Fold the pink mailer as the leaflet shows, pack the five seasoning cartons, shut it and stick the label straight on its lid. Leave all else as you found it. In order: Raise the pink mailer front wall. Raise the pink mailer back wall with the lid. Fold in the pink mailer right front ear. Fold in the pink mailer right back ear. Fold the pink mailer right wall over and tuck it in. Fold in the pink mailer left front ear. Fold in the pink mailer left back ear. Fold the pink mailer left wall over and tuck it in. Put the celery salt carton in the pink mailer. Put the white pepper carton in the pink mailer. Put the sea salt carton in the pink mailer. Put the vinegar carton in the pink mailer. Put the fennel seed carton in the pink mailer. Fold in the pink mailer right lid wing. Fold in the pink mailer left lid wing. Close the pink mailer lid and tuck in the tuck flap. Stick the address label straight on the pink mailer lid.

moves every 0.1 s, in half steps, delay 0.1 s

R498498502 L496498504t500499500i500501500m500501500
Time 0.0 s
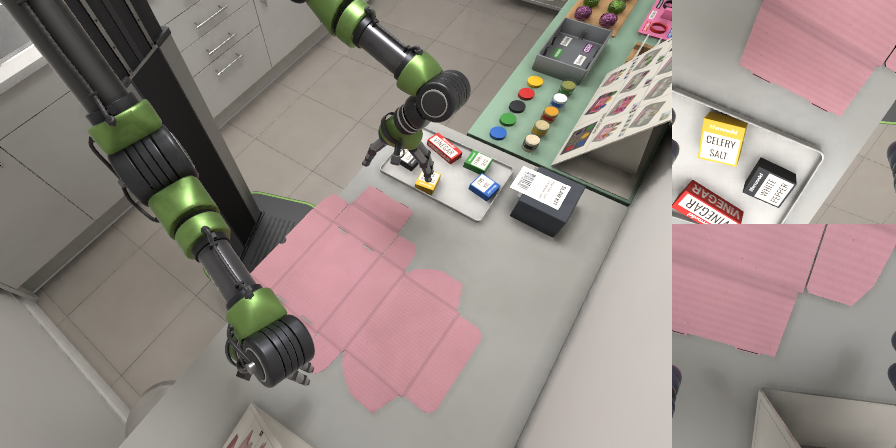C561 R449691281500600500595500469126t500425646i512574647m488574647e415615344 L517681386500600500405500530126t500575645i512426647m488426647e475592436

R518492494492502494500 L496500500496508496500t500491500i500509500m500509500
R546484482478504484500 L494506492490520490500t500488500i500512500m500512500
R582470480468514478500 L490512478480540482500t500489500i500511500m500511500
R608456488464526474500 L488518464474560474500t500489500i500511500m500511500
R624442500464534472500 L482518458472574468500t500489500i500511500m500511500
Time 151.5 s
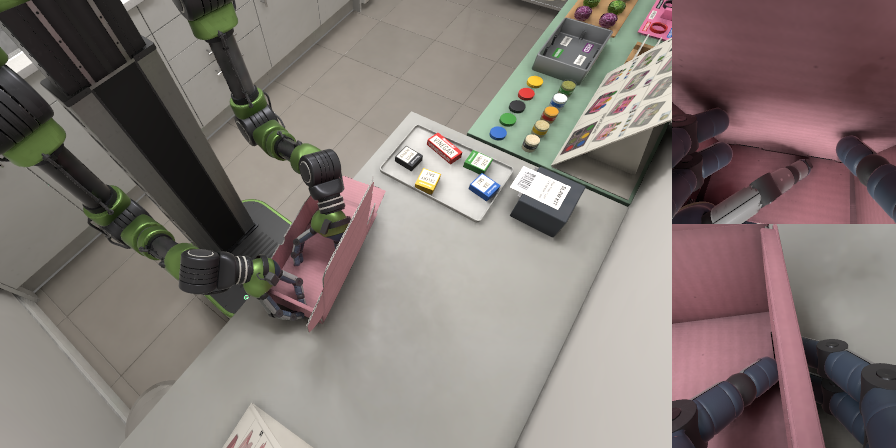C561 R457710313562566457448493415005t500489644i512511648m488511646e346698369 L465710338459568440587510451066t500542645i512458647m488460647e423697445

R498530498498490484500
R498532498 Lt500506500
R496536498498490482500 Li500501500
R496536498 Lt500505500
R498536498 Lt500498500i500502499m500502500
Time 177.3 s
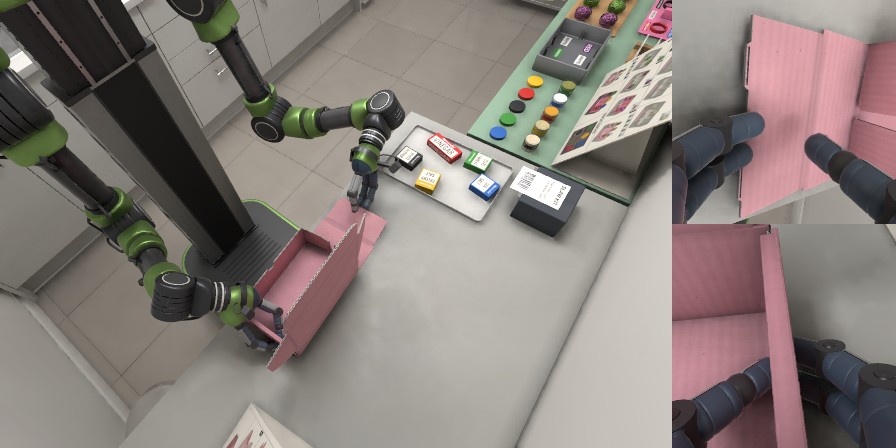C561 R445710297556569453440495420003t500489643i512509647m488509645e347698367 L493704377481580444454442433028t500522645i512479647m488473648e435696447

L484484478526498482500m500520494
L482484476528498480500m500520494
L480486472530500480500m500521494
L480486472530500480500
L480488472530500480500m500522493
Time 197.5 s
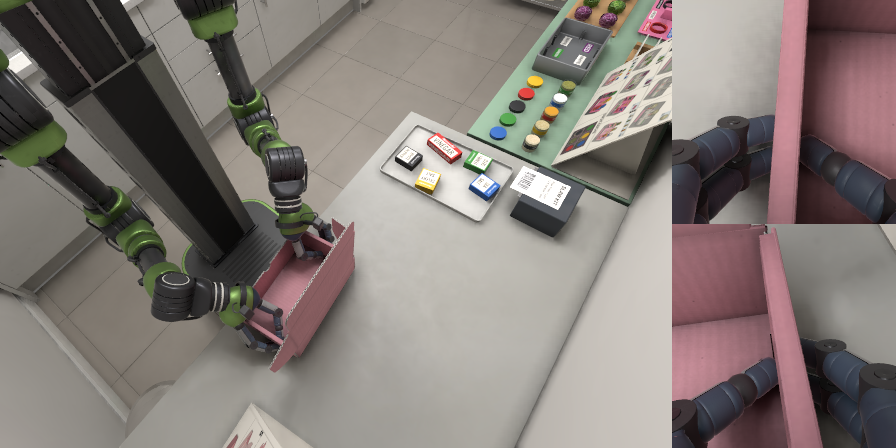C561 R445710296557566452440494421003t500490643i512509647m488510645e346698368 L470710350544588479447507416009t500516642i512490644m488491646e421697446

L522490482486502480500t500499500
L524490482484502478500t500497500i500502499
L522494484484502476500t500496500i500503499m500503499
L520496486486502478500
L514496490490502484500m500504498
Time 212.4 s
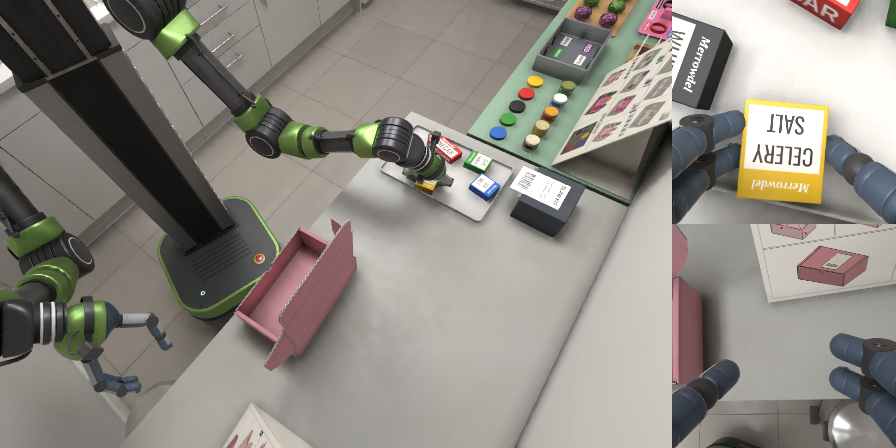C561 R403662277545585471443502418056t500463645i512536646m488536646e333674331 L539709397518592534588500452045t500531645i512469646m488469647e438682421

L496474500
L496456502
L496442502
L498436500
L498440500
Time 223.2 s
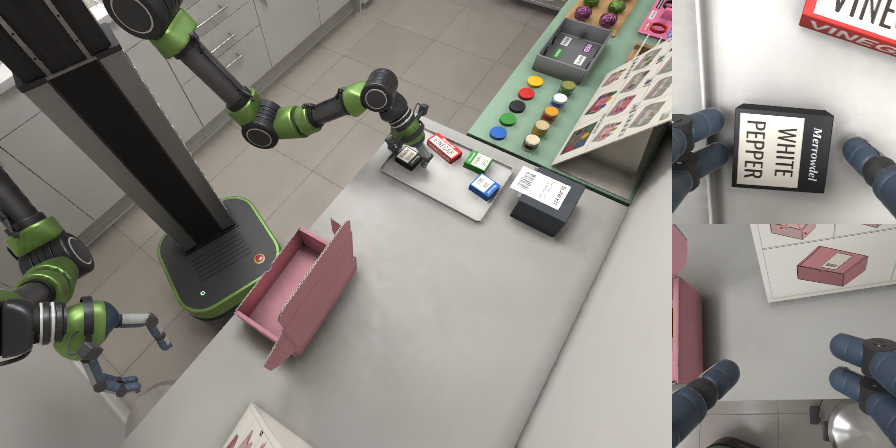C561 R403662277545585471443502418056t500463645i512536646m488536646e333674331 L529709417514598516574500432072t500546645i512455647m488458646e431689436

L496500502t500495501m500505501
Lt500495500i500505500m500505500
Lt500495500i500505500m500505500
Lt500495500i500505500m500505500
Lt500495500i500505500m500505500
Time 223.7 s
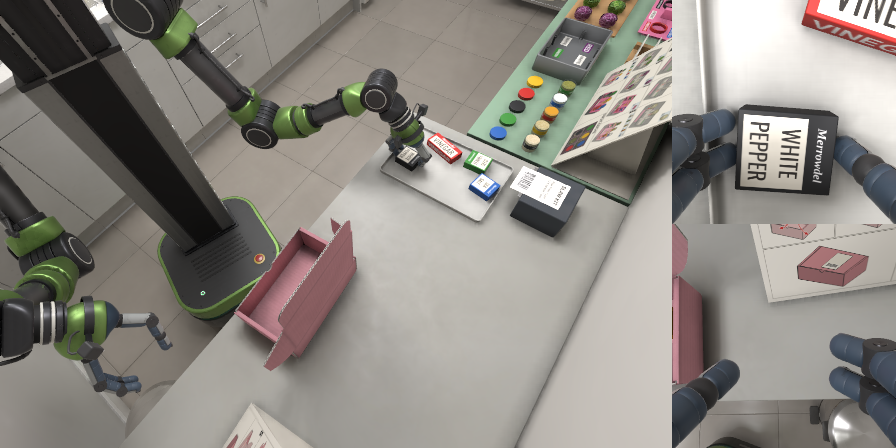C561 R403662277545585471443502418056t500463645i512536646m488536646e333674331 L529709418514598515574500432057t500538645i512463647m488465647e430689436

Lt500501500i500505500m500500499
Lt500501500i500501500
Lt500494499i500503499m500505499
Lt500487498i500506499m500509499
Lt500484497i500509498m500511498
Li500510498m500511498
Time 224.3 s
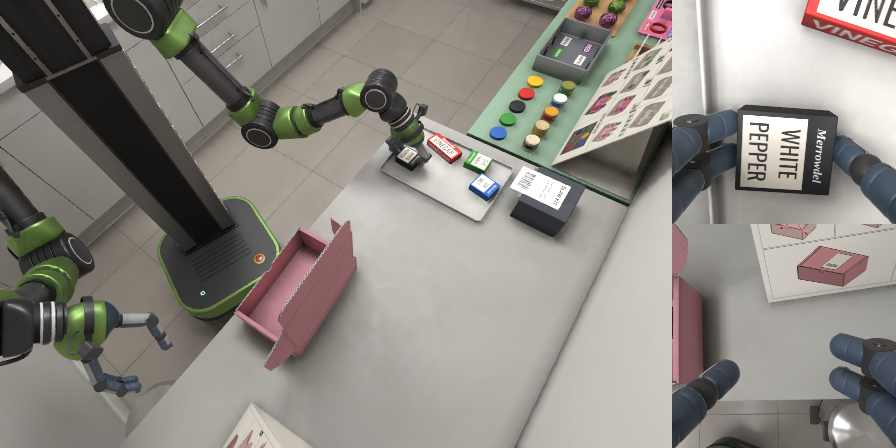C561 R403662277545585471443502418056t500463645i512536646m488536646e333674331 L529709418514598515574500432053t500536645i512465647m488466646e430689436

L498498500i500511498m500512498
L498500500
hold
hold
hold
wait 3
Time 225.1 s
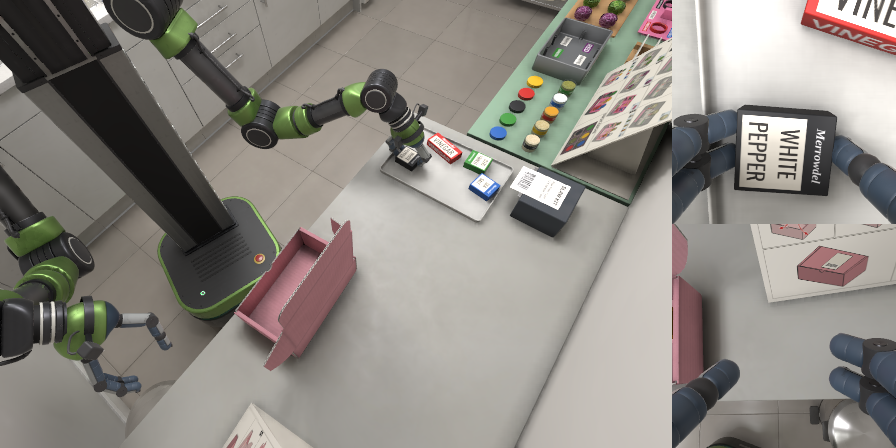C561 R403662277545585471443502418056t500463645i512536646m488536646e333674331 L529709417514598515574500432052t500536645i512466646m488466646e430689436

hold
L498494500
L498486500
L498474500
L496458502
L496444502
L496436502
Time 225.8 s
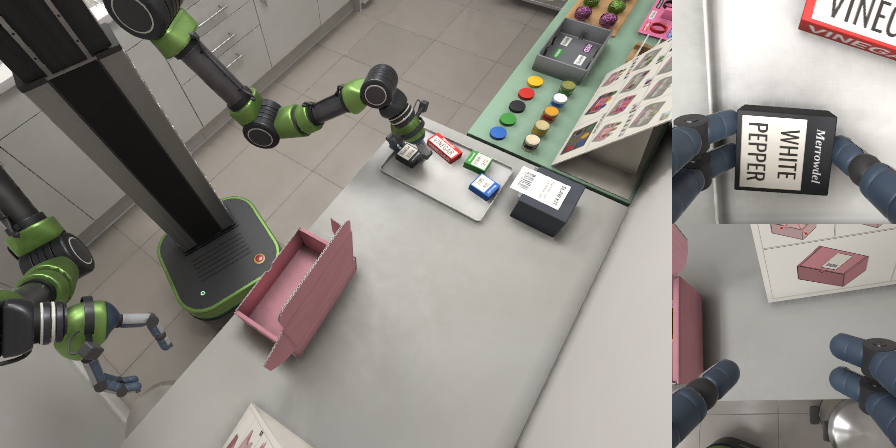C561 R403662277545585471443502418056t500463645i512536646m488536646e333674331 L529705417514598515574500432052t500536645i512466646m488466646e432688436

L498438500
L498456500
L498478500500498500500
hold
hold
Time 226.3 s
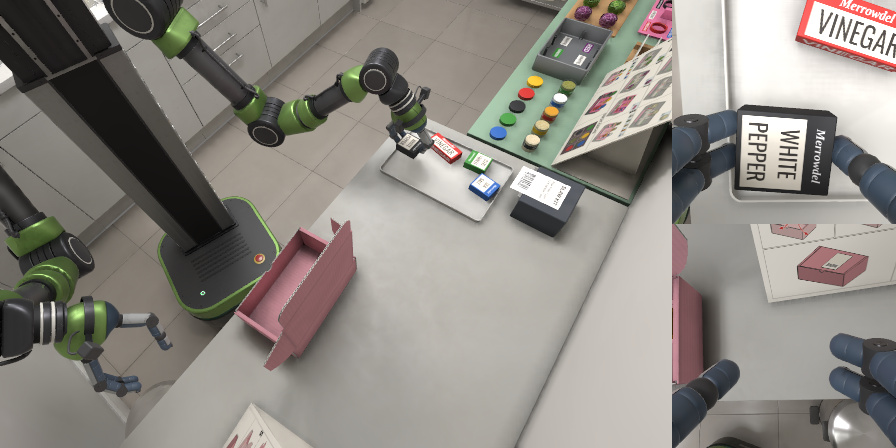C561 R403662277545585471443502418056t500463645i512536646m488536646e333674331 L529696417514598516574500433052t500536645i512466646m488466646e436686435

hold
hold
hold
L496496500
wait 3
L496466498500506496500
L488438492498514494500
L454438460498536496500
L418462426498556498500
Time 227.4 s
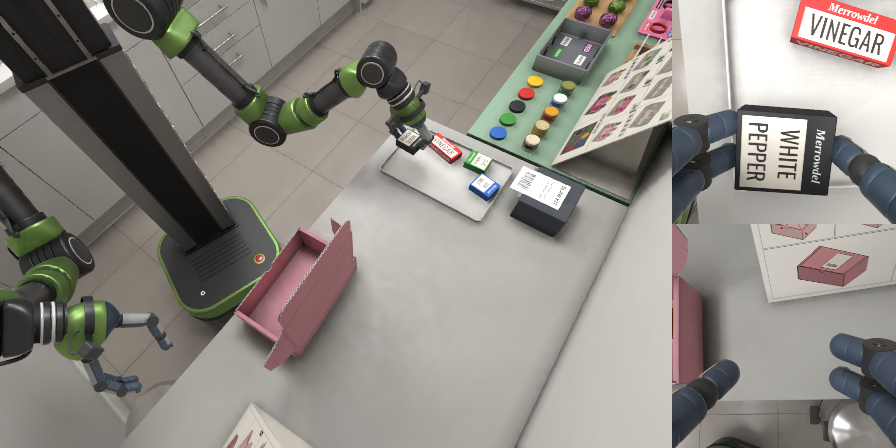C561 R403662277545585471443502418056t500463645i512536646m488536646e333674331 L528690416517597514571498429052t500536645i512466646m488466646e437685435

L390484400500572498500
L380494390500578496500
L378498388498582492500
L380498390498582492500
L382498392498584490500
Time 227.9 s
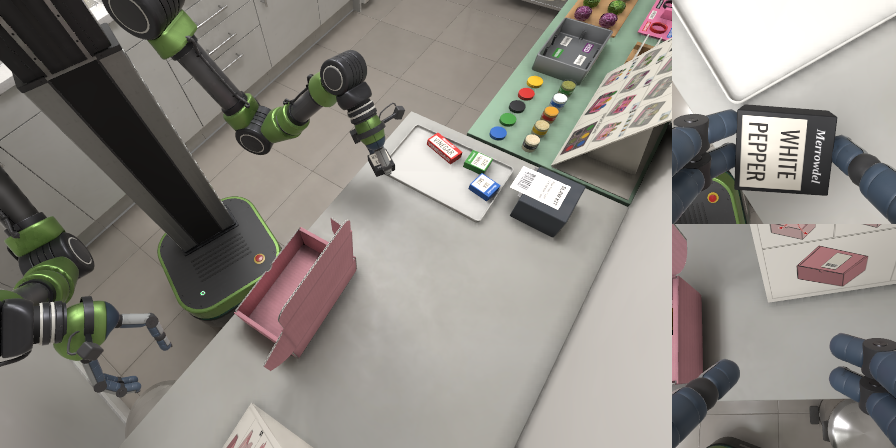C561 R403662277545585471443502418056t500463645i512536646m488536646e333674331 L506686395526597503525496403052t500536645i512466646m488466646e427690432

L386498394500584492500
L388496396502584492500
L392494396504582494500
L394492392504574496500
L396492386504560498500
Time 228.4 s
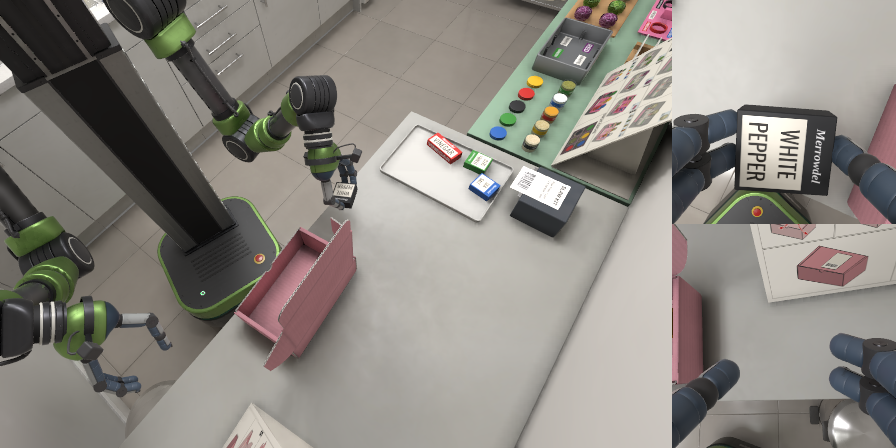C561 R403662277545585471443502418056t500463645i512536646m488536646e333674331 L483686372529595488465499406052t500536645i512466646m488466646e419692428

L404494374502538500500
L410494364
L412494360
L410492360
L406492362
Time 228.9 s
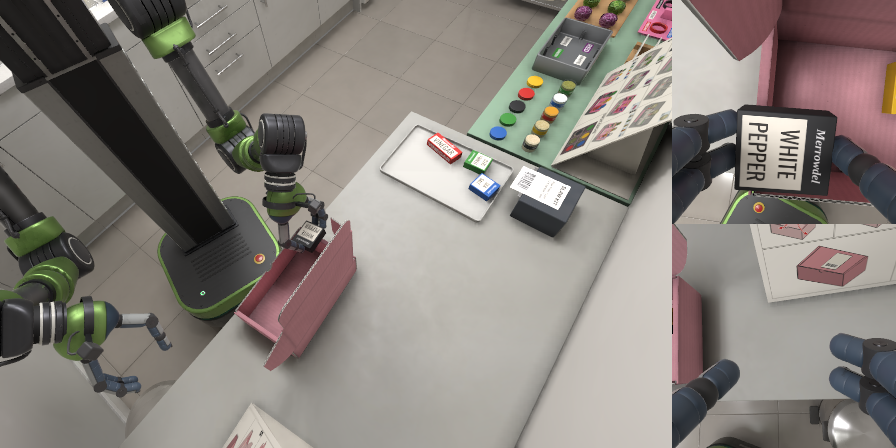C561 R403662277545585471443502418056t500463645i512536646m488536646e333674331 L464685344527595484446501416052t500536645i512466646m488466646e416690417

L404490368
L416492390
L434496416
L460518450500502502500
L482542476500502504500
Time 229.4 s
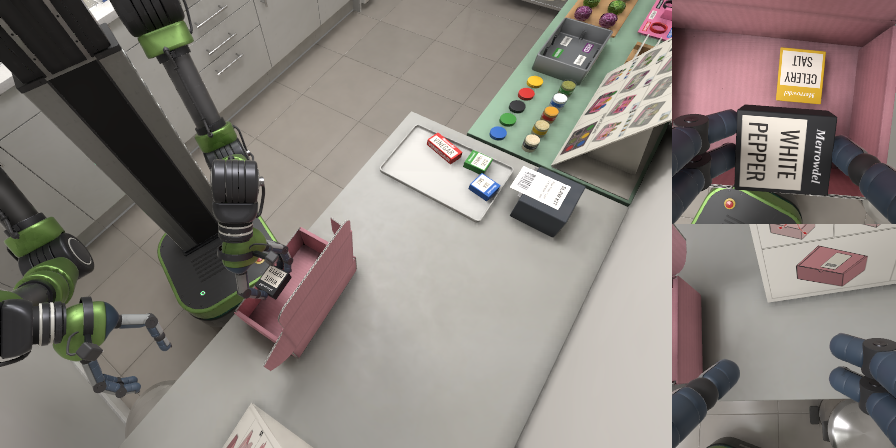C561 R403662277545585471443502418056t500463645i512536646m488536646e333674331 L446684318526595484446501416052t500536645i512466646m488466646e411686402

L494560494502500506500
L500568500504500510500
L500568502506500512500
L500568502506500512500
L500556502506500508500
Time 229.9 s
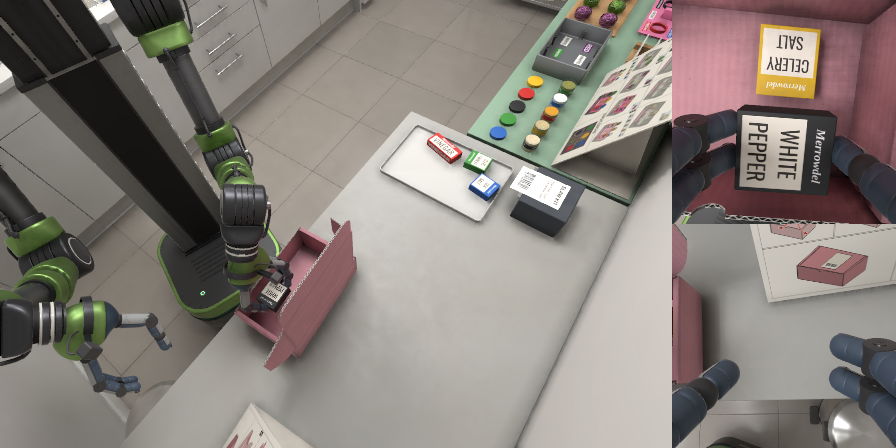C561 R403662277545585471443502418056t500463645i512536646m488536646e333674331 L445697317521597486445500416052t500536645i512466646m488466646e410688405

L500544502
L500534502
L500530502
L500528502
L500526502
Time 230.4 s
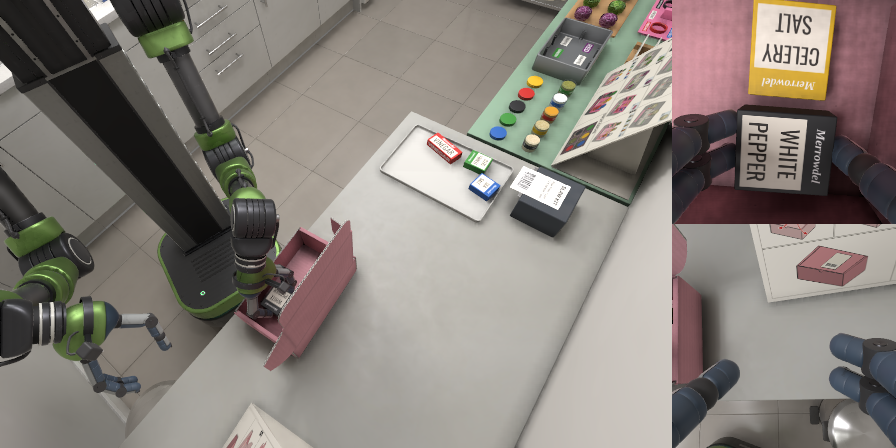C561 R403662277545585471443502418056t500463645i512536646m488536646e333674331 L446706317518598489445500416052t500536645i512466646m488466646e409689408

L500518502
hold
hold
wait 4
Lt500487498m500513497
hold
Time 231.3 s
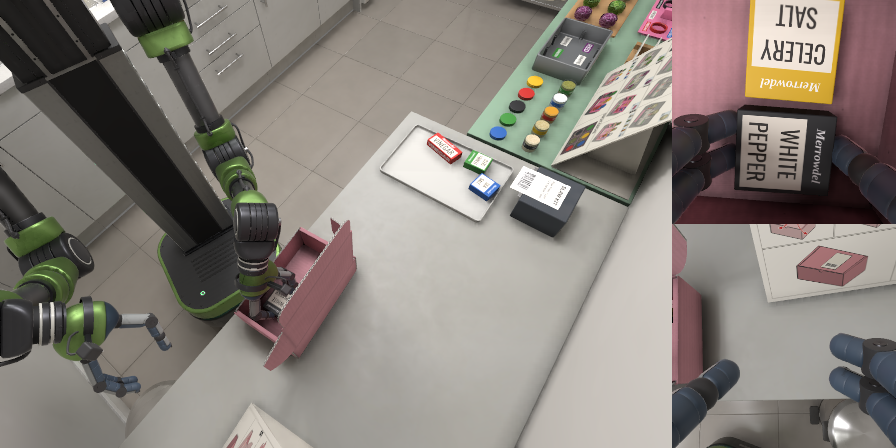C561 R403662277545585471443502418056t500463645i512536646m488536646e333674331 L446709317518598489445500416052t500536645i512466646m488466646e409689409

hold
L500500502t500493499i500505499m500506499
Lt500499500i500499500m500500501
Lt500501500i500498500m500498500
Lt500502500i500497500m500497500
Lt500503500i500496500m500496500
Lt500508500i500493500m500492500
Li500493500
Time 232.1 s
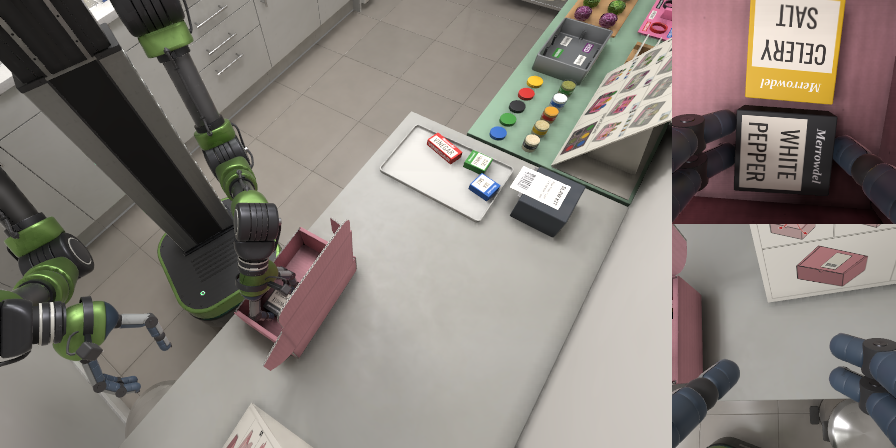C561 R403662277545585471443502418056t500463645i512536646m488536646e333674331 L446709317518598489445500416058t500538645i512463646m488463646e409689409

hold
Lt500503500m500497500
L498498502t500502500
L496480504t500502500
L492446506
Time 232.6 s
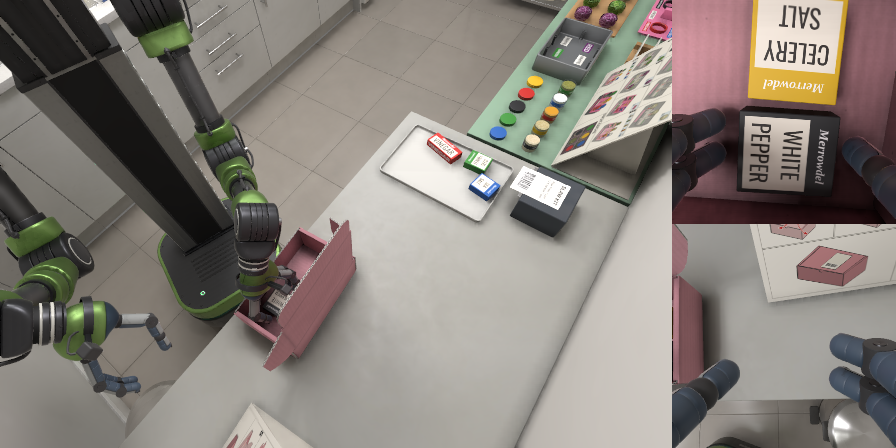C561 R403662277545585471443502418056t500463645i512536646m488536646e333674331 L446709318518598489445500416073t500546645i512456646m488456647e409689409

L490404514496500494500
L490368524490500486500t500499500
L510372550488500482500
L542406588
L574450620
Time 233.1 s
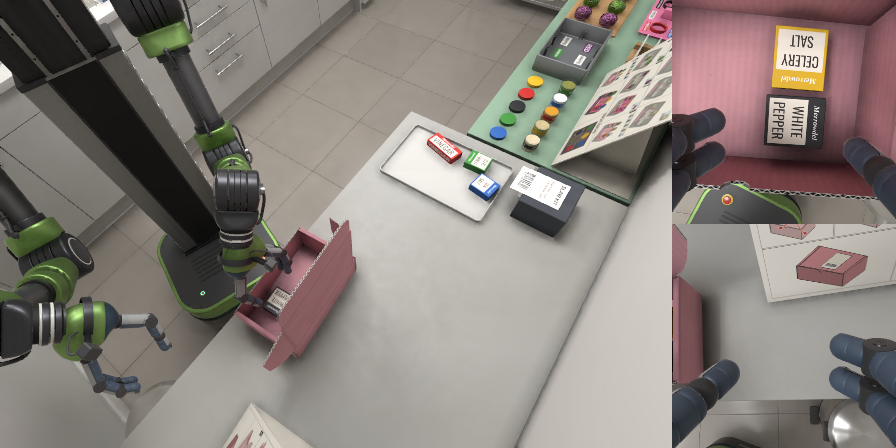C561 R403662277545585471443502418056t500463645i512536646m488536646e333674331 L446688323525595483445500416073t500546645i512456646m488456647e410688407

L594482636
L602498642
L604506644
L606506642
L608508640500498500500
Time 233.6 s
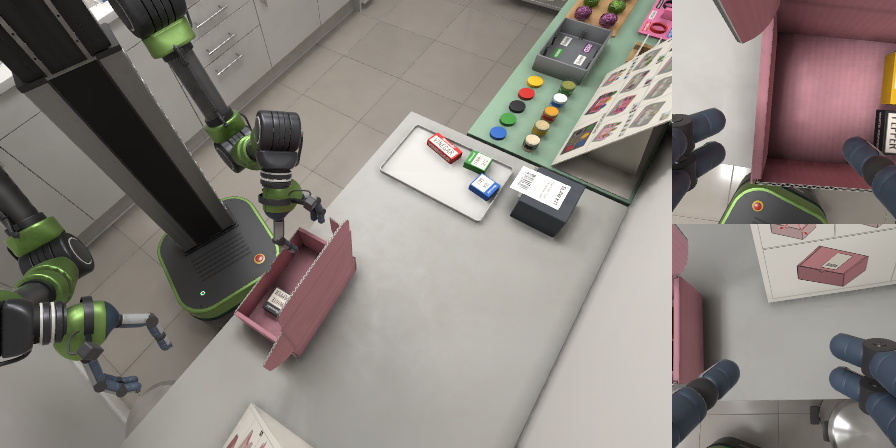C561 R403662277545585471443502418056t500463645i512536646m488536646e333674331 L466685351526595482445500416073t500546645i512456646m488456647e415691418

L612508632498482500500
L612508624494458498500
L616508612492436498500
L624506602492422498500
L634504594492416500500
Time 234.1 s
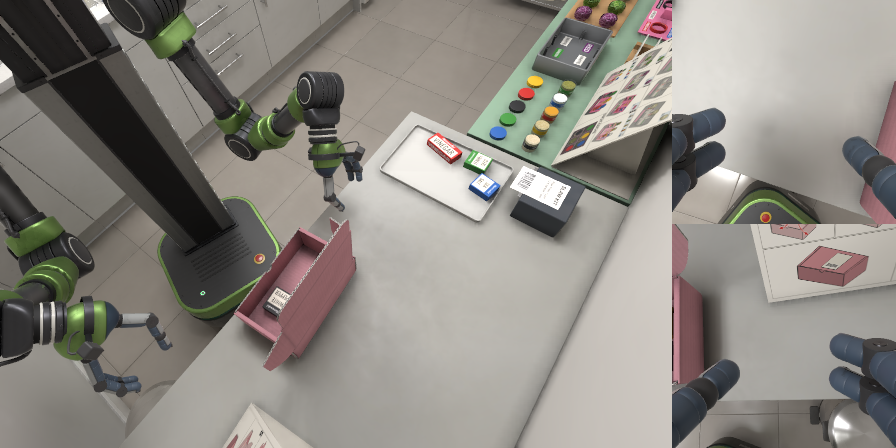C561 R403662277545585471443502418056t500463645i512536646m488536646e333674331 L490686378530594485467496406073t500546645i512456646m488456647e420692429

L642502588494414500500
L648502586496416500500
L652500584498420498500
L652500582500424494500
L654500576502430490500
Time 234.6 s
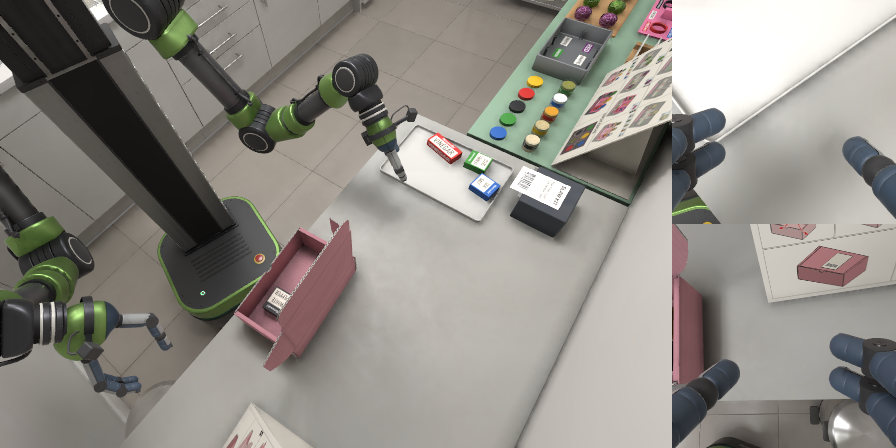C561 R403662277545585471443502418056t500463645i512536646m488536646e333674331 L521687397533594502527492404073t500546645i512456646m488456647e430689432

L654502546502438490500
L656502496504452490500
L652504454508464494500
L646504430512472498500
L634504428514478502500
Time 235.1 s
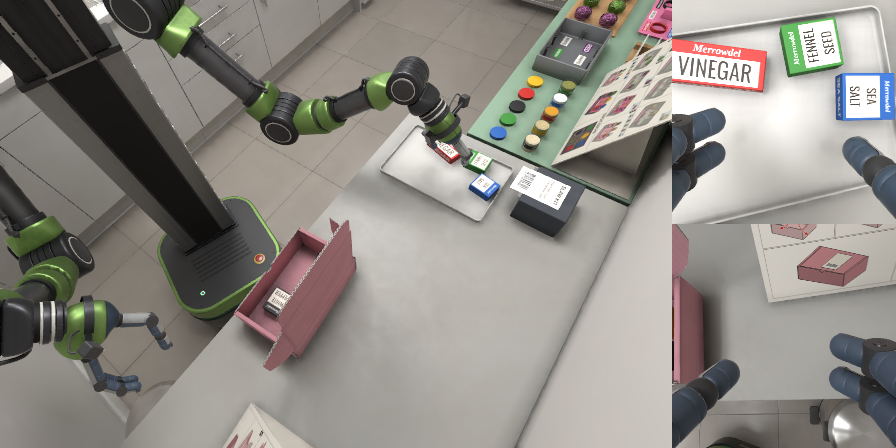C561 R403662277545585471443502418056t500463645i512536646m488536646e333674331 L554689401532593518561494421073t500546645i512456646m488456647e448677428

L612502438512484502500
L584500454
L548498472504496498500
hold
L502498492500500498500
